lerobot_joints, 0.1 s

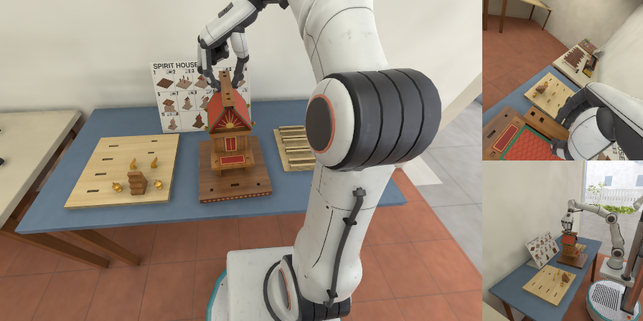R joints -3 13 68 -4 122 -127, 542 162 324, 0 0 -100, -8 100 0, 27, tips 21 39 176, 34 87 178, 9 87 178, -15 61 80, -31 59 72. Torso joints 354. Base. Head -4 51. Camera 17 151 615, 63 -4 -78, -7 -100 0
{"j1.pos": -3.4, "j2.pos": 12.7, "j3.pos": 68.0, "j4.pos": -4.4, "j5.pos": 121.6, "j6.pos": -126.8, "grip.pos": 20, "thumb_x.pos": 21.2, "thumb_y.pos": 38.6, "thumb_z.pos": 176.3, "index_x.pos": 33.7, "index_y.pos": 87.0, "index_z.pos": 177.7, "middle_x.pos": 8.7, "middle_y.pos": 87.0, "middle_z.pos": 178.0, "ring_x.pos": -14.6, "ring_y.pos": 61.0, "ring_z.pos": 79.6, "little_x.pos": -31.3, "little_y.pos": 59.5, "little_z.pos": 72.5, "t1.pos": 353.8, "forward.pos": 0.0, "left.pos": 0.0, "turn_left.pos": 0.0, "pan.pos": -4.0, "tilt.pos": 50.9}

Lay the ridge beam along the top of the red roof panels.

{"j1.pos": -3.4, "j2.pos": 12.5, "j3.pos": 68.9, "j4.pos": -4.0, "j5.pos": 120.6, "j6.pos": -126.8, "grip.pos": 9, "thumb_x.pos": 22.3, "thumb_y.pos": 53.5, "thumb_z.pos": 172.8, "index_x.pos": 32.6, "index_y.pos": 80.9, "index_z.pos": 176.0, "middle_x.pos": 8.1, "middle_y.pos": 80.7, "middle_z.pos": 175.1, "ring_x.pos": -15.0, "ring_y.pos": 61.5, "ring_z.pos": 79.2, "little_x.pos": -30.6, "little_y.pos": 59.4, "little_z.pos": 72.5, "t1.pos": 353.8, "forward.pos": 0.0, "left.pos": -0.1, "turn_left.pos": 0.0, "pan.pos": -4.0, "tilt.pos": 50.9}
